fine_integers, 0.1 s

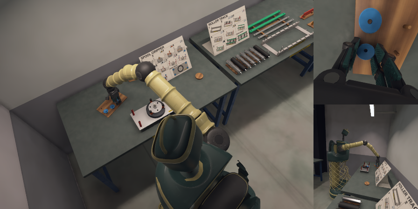R 930 -138 889, 1 -1 -100, 100 -2 1, 36. Base. Camera -115 219 2289, 45 -33 -83, -70 -71 -11
92951,-13823,88925,22351,21961,-4,3628,0,0,0

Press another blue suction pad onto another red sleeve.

92876,-13831,89488,22379,21932,-10,25,1,2,2
